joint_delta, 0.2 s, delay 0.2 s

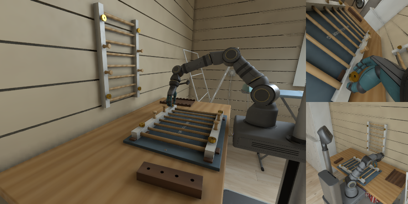R joints 23 39 29 78 13 62 -86, 538 53 64, -2 -13 -99, 17 98 -13, 36, tips 13 15 104, 20 64 106, 6 63 105. Torso joints 493. Base. Camera 207 930 309, 46 -85 -24, -88 -47 0

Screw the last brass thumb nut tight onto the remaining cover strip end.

R400695545184328864104501t500499501i500500500m500500500 B500500500
